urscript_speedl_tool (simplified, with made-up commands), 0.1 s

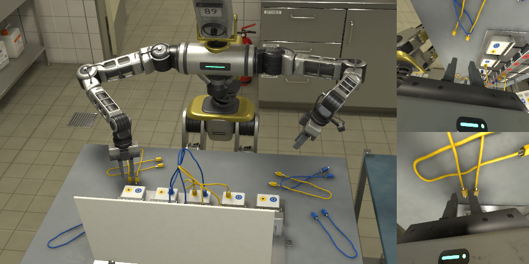R -311 1206 1474, 4 98 -18, 98 0 18, 25. L 309 1037 1411, -45 88 15, -33 0 -94, 28. Base. Camera 1240, -2 57 82, 100 4 0

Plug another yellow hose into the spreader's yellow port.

right: speedl(in_tool([0.006, -0.003, 0.044, 0.00, -0.04, 0.02]), a=5)
right: rq_move(196)
left: speedl(in_tool([0.000, 0.000, 0.000, 0.00, 0.00, 0.00]), a=5)
left: rq_move(190)
set_base([0.000, 0.000, 0.00])
